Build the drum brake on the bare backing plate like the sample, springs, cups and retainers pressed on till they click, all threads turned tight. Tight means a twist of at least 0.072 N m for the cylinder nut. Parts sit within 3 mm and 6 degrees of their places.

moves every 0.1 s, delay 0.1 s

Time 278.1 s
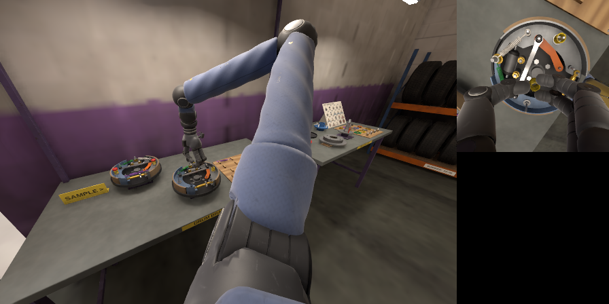C526 R450602421500600500577500437008t500484658i515514660m485514660e550474391 E424527

R465499467499498501500
R472500473
R481504480
R489507488
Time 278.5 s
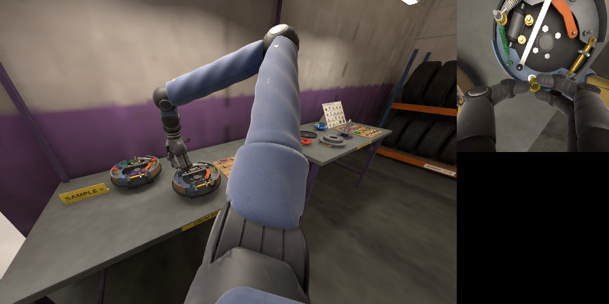C526 R436602408500600500579500438008t500484658i515514660m485514660e539476396 E424527

R496505494
hold
R501498499
hold
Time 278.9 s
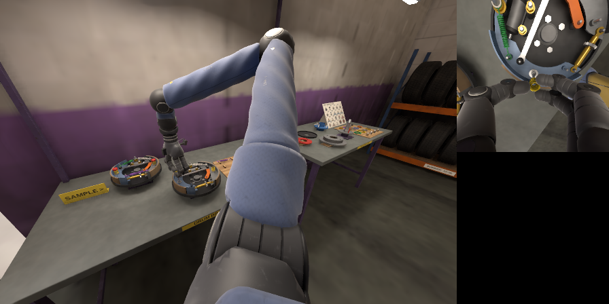C526 R434604406500600499579500438008t500484658i515514660m485514660e537477397 E424527

hold
R500500500
R501501501
R501502501
R501502500
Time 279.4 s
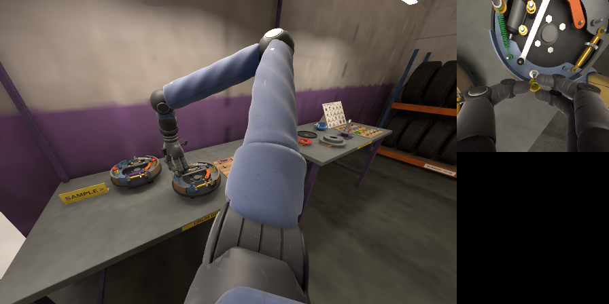C526 R434605407500600499579500438008t500484658i515514660m485514660e537478398 E424527

R501503499
R500504498
R500504498
R501503498
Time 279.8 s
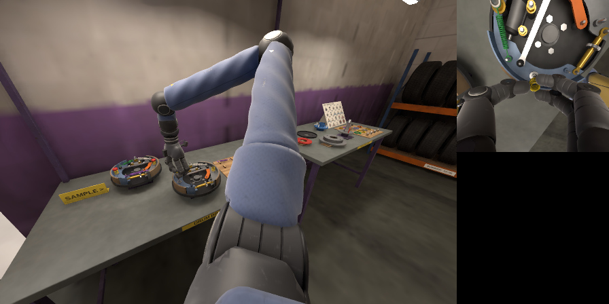C526 R434607407500600499579500438008t500484658i515514660m485514660e536479399 E424527

R501503499
R501503499
R500503499
R500503498
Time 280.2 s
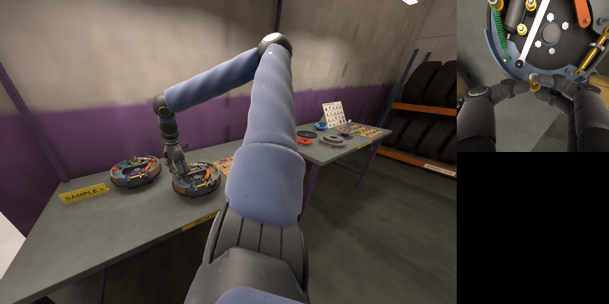C526 R434609407500600499579500438008t500484658i515514660m485514660e536480400 E424527

R501504498
R501504499
R501504499
R501504498
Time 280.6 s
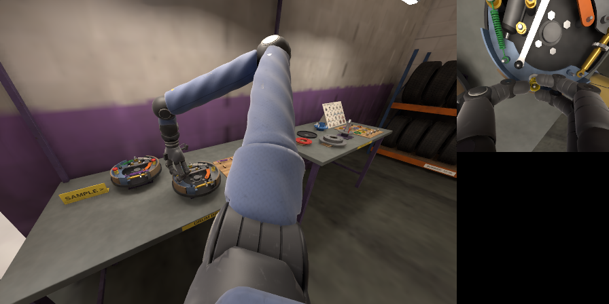C526 R434611407500600499579500438008t500484658i515514660m485514660e535481400 E424527

R501504498t500502500i500496498
R500503499e496501502
Re496500501
R501499499
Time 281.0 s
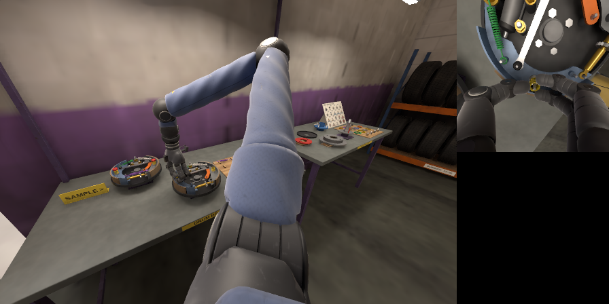C526 R434614407500600499579500438008t500484659i515514660m485514660e534482401 E424527

hold
hold
hold
hold
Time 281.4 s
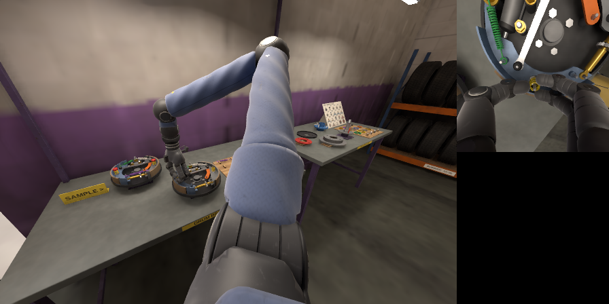C526 R434614407500600499579500438008t500484659i515514660m485514659e534482401 E424527

R501499498
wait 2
R501499499
hold
Rt500502499i500497498m500499500
Rt500501500i500499500
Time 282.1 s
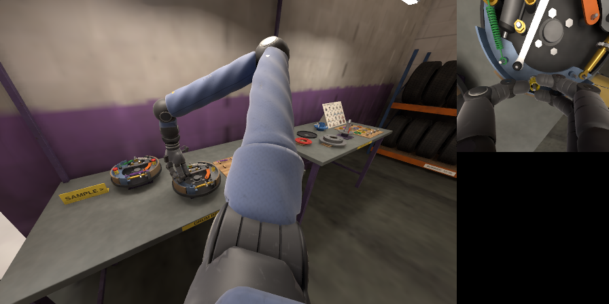C526 R434614407500600499579500438008t500484659i515514660m485514659e535482401 E424527

Rt500499500i500501500m500501500
Rt500498500i500502500m500502500
Rt500497500i500503500m500503500
hold
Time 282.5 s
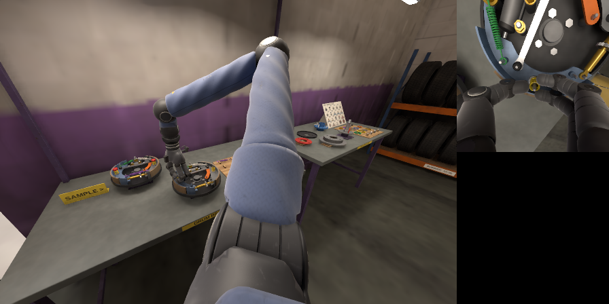C526 R434614407500600499579500438010t500482659i515516660m485514659e535482401 E424527

Rm500503501
hold
R501497499m500503501
R501490499
R503482499
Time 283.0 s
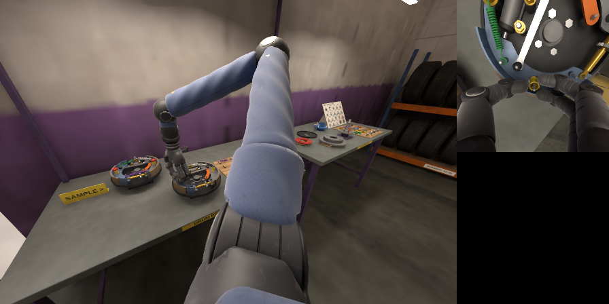C526 R435613407500600499579500438015t500480659i515517661m485517660e535482401 E424527

R512478502m500500501
R525480505500501500500
R539487510500502500500
R550494514500504499500
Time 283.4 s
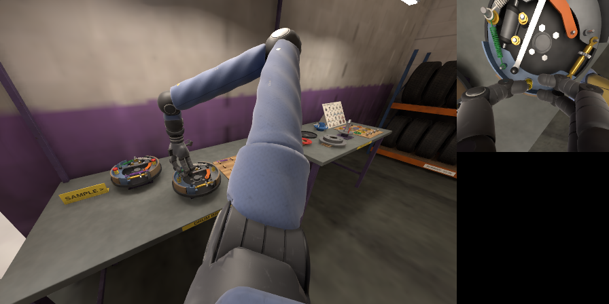C526 R442606409499600499578500438015t500480659i515517661m485518660e542478396 E424527

R557497516500505499500
R558498516500505499500
R559498516501506499500
R559498516501507499500
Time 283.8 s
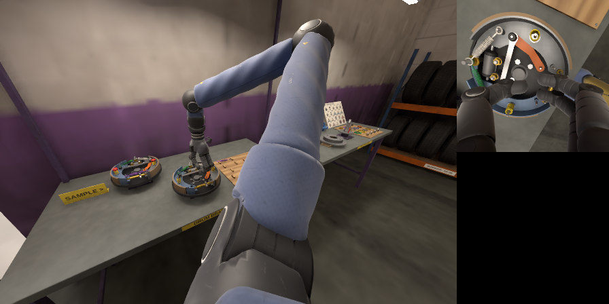C526 R469605418499600499573500431015t500480659i515517661m485518661e564474384 E424527

R559499516500507499500
R559501516500507499500
R559505516501507499500
R558509516501507499500
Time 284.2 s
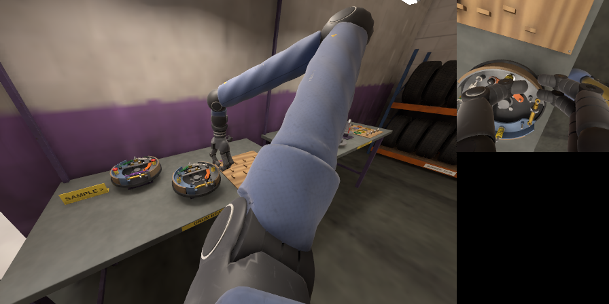C526 R494607425499600499565500424015t500480659i515517661m485518661e578472372 E424527

R556513516500507499500
R555516516500507499500
R555517515501506499500
R554518514501505499500
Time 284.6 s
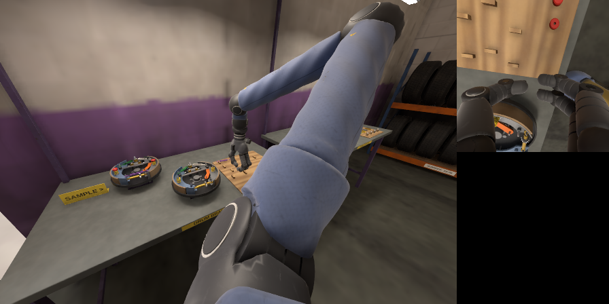C526 R515613432499600499558499418015t500480659i515517661m485518661e585472367 E424527

R552517514501505499500
R548516513501505499500
R539515511
R529516508501502499500
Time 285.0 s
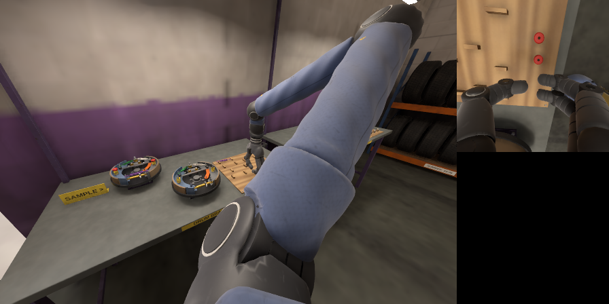C526 R536621438499600499552499415015t500480659i515517661m485518661e592474362 E424527

R518515505
R508514502500501500500
R502508500
hold
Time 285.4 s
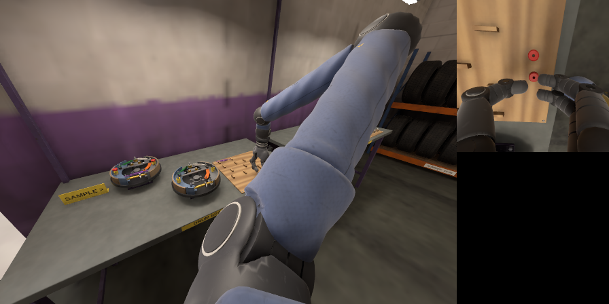C526 R543628440499600499550499414015t500480659i515517661m485518661e594478363 E424527

hold
hold
hold
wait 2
R498498500
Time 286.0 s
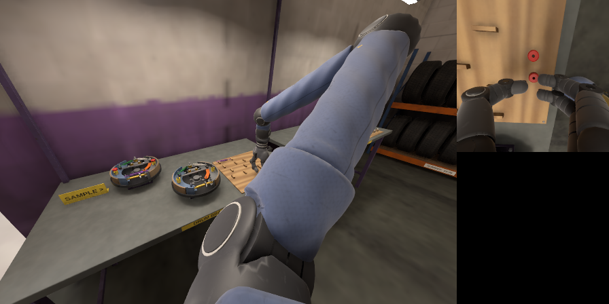C526 R543628440500600499550499414015t500480659i515517661m485518661e594478364 E424527

hold
hold
hold
R499506498t500496500i500505500m500505500
R499513498
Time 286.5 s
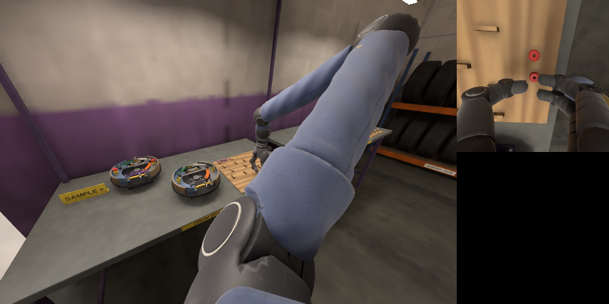C526 R543628440500600499550499414015t500480659i515517661m485518661e593478364 E424527

R500516498
R500514499
R499511499
R499508499
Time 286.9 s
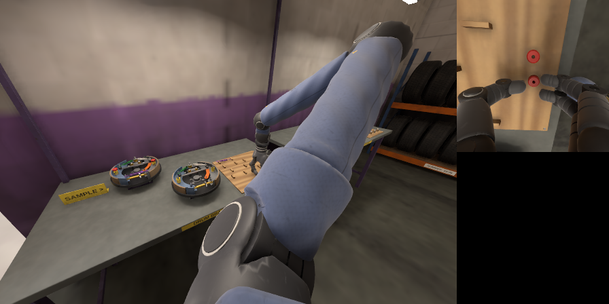C526 R543635440499600499551499414024t500476659i515522661m485523661e593482367 E424527

R499505499
R499502499
hold
hold
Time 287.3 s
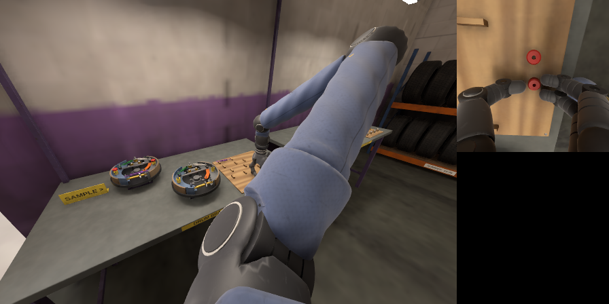C526 R543637440500600499550499414024t500476659i515522661m485523661e593482368 E424527

R499499499
hold
Rt500506500i500495500m500495500
Rt500507500i500494500m500494500
hold
Rt500503499i500494499m500494499
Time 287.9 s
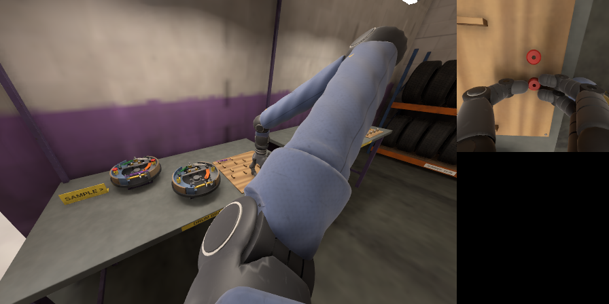C526 R543638440500600499550499414013t500482659i515518661m485518661e593483368 E424527

Rt500498499i500499499m500494499
R500499499m500495500
Rt500501499i500498498m500500499
Rt500504499i500497499m500500499
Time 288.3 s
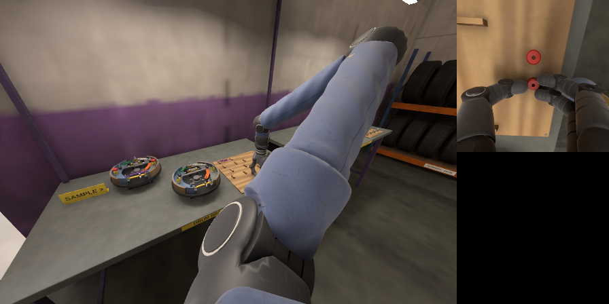C526 R543638440500600499550499414012t500480658i515517660m485513660e593483368 E424527

Rt500503499m500501499
Ri500498499
Ri500497499m500499499
hold
hold
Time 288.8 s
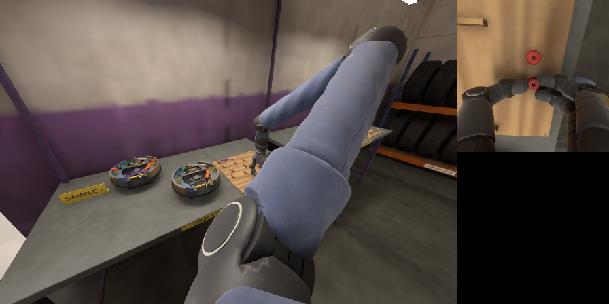C526 R543638440500600499550499414012t500481658i515517660m485514659e593483368 E424527

R499490499e501502500
R498481499t500503499
R493473498500501500500i500496498
R486470498500502500500m500498500
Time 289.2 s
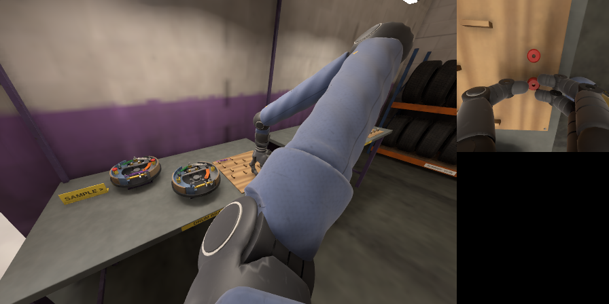C526 R542632440500600499550499414012t500481658i515517660m485514659e594481366 E424527

R471471496500504500500
R457475495500505500500t500504499i500495498m500498499
R449477494500507500500t500504498m500497498
R446477494500508500500t500505498i500494497e484503519
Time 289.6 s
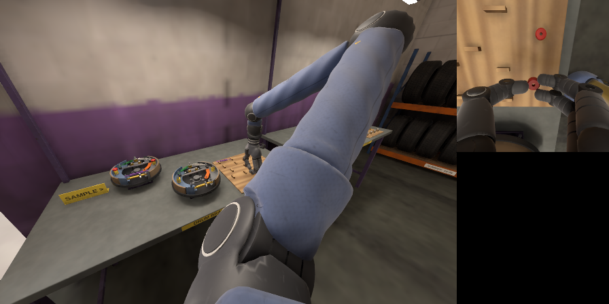C526 R529621438500600500545500411012t500481659i515517661m485514660e591476365 E424527

R446476493500509500500e484505520
R446476493500510500500
R446477493499510500500
R446478494499509501500
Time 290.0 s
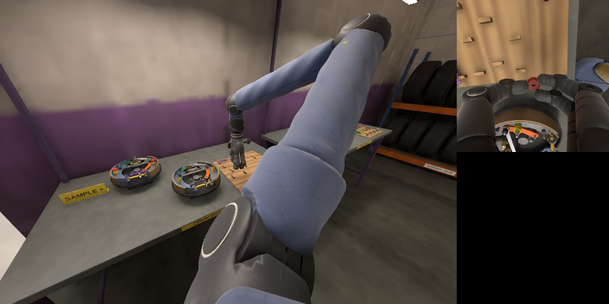C526 R506611436500600500532500405011t500481659i515517661m485514660e584476371 E424527

R448482494500508501500
R452486494500507501500
R459492494500505500500
R466497495500503500500
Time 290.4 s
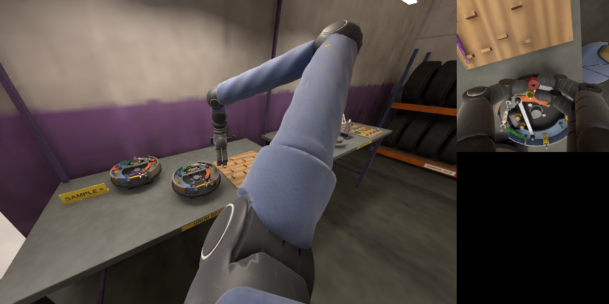C526 R483604433501600500520500402011t500481659i515517661m485514660e572478382 E424527

R477503496500502501500
R486506498
R495504498
hold
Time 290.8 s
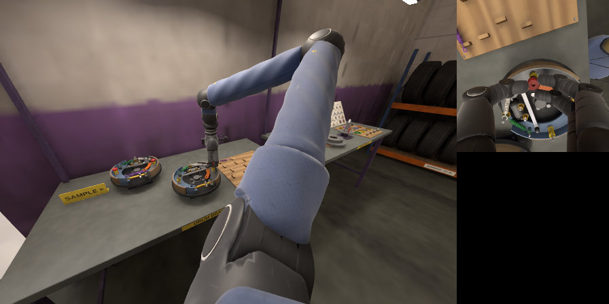C526 R476606432500600500518500402011t500481659i515517661m485514660e568481386 E424527

hold
hold
hold
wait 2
R501498498
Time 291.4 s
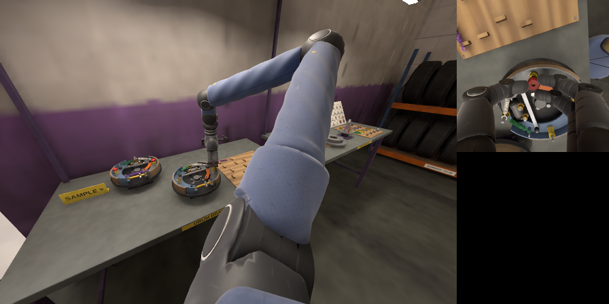C526 R476606432500600500518500402011t500481659i515517661m485514660e568481386 E424527

hold
R501498499
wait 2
R500499498
R500500498
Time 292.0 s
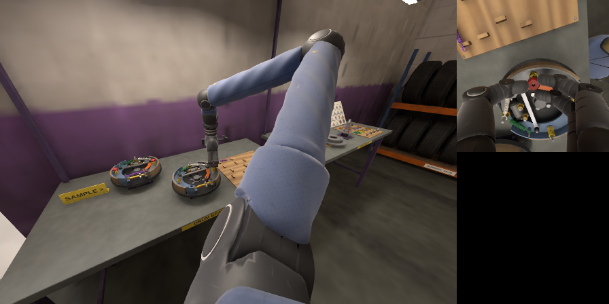C526 R476606432500600500518500402011t500481659i515517661m485514660e568481386 E424527

R500501498
R500503499
R500504499
R500504499
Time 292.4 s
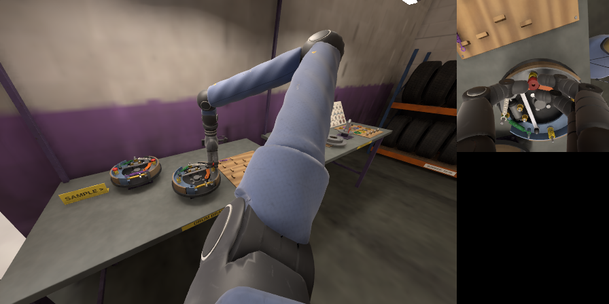C526 R476608432500600500518500402011t500481659i515517661m485514660e568481387 E424527

R500504499
R501504499
R501503498
hold
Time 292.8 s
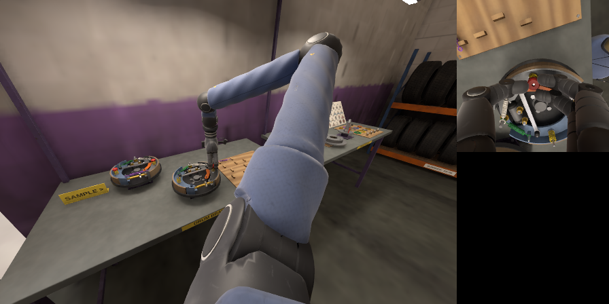C526 R476610432500600499518500402011t500481659i515517661m485514660e568482388 E424527

R501498499
hold
R500499499
hold
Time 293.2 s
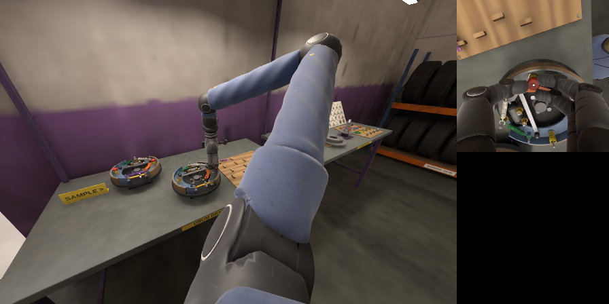C526 R476610432500600500518500402011t500481659i515517660m485514660e568482388 E424527

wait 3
Rt500508496i500490495m500494497
Rt500514492i500486492m500489494
Rt500517490i500483490m500487493
Rt500518490
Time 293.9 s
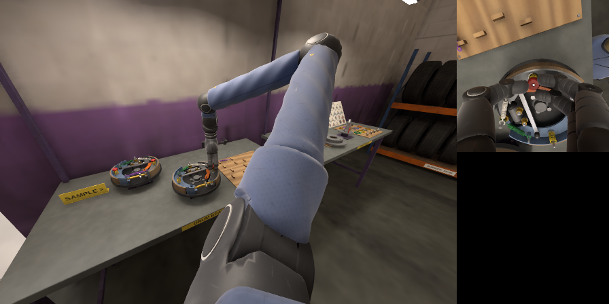C526 R476610432500600500518500402011t500481659i515517660m485514660e568482388 E424527

Rm500487493
hold
hold
R501502499
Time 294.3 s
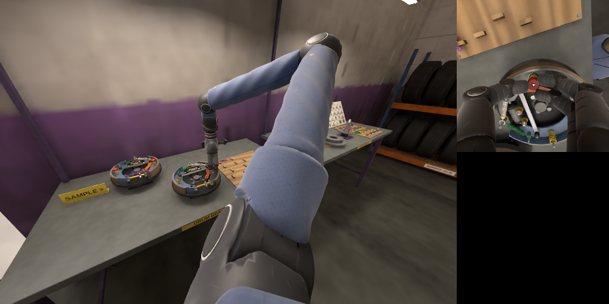C526 R476610432500600500518500402011t500482660i515517660m485514660e568482388 E424527

R501505499
R501507499
R500510499
R500511499t500518488i500483492m500486493
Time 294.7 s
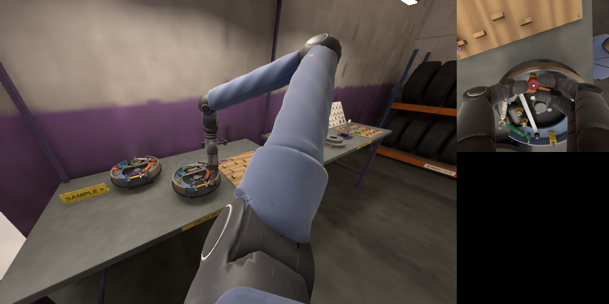C526 R476611433500600500518500402011t500482659i515517660m485514659e568483389 E424527

R500513499
hold
hold
R500506499t500514493i500487495m500490496
R500501499t500505498i500495499m500496499
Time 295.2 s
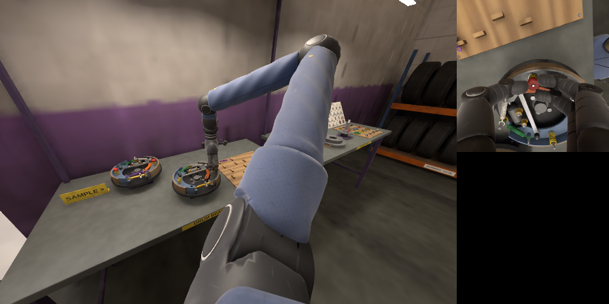C526 R475611433500600500518500402012t500481658i515517659m485514659e568483390 E424527

R500500499t500499500i500501500m500501500
Rt500497500i500502500m500502500
Rt500496500i500503500m500503500
hold
